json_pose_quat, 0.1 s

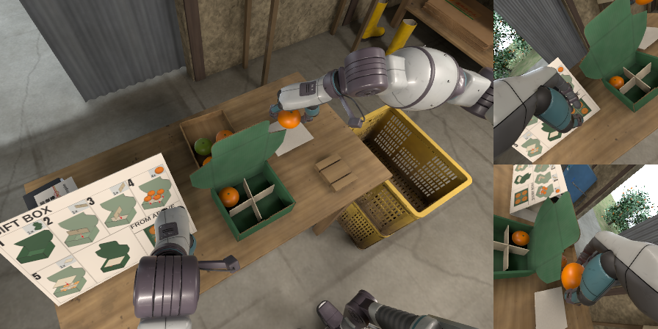R 639 -133 272, 21 -17 -96, 74 67 4, 39, tips 22 17 153, 21 98 155, 9 55 78. L 554 295 241, 1 -1 -100, -93 36 -1, 14, tips 22 -41 153, 30 -75 154, 6 -75 155. Base. Camera 353 322 910, 34 -35 -87, -66 -75 5
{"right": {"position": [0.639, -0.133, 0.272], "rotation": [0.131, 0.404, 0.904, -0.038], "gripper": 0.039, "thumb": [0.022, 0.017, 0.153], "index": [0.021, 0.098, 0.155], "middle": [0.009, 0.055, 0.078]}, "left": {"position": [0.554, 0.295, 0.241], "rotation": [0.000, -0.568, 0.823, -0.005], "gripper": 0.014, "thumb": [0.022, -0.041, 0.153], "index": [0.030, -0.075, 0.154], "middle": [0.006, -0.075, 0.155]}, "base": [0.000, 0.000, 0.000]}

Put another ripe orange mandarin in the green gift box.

{"right": {"position": [0.597, -0.103, 0.256], "rotation": [0.125, 0.419, 0.898, -0.045], "gripper": 0.024, "thumb": [0.021, 0.025, 0.153], "index": [0.023, 0.091, 0.154], "middle": [0.009, 0.055, 0.079]}, "left": {"rotation": [0.001, -0.568, 0.823, -0.005], "thumb": [0.021, -0.041, 0.153], "index": [0.029, -0.075, 0.154], "middle": [0.006, -0.076, 0.155]}}
